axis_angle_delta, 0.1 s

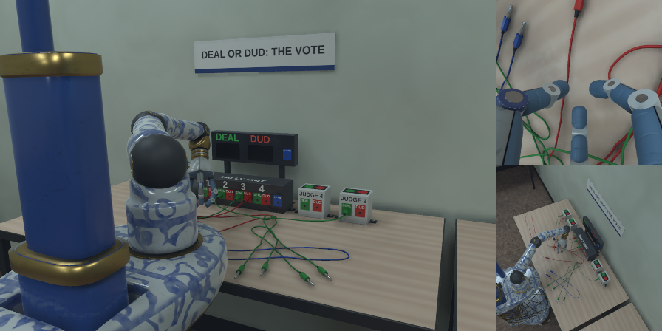R 513 201 86, -46 -28 -84, 72 44 -54, 26, tips 0 -21 147, 18 11 147, -18 11 147. Base. Camera -571 -509 489, 88 43 -21, 44 -90 -2

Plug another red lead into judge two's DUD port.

position: -2.0 -0.9 -0.1; rotation: -0.05 0.15 -0.99 21.3; thumb: 0.0 0.0 -0.1; index: 0.0 0.0 0.0; middle: 0.0 0.0 0.0
base: 0.0 0.0 0.0
